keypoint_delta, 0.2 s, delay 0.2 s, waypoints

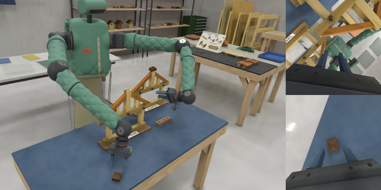R -65 847 855, -8 94 -33, -97 0 23, 56. L 157 634 1328, -85 19 49, -40 -84 -37, 33. Base. Camera 1651, 3 44 90, 100 -8 0

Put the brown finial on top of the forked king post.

R500500500 L509499507500500500501500501 B500500500
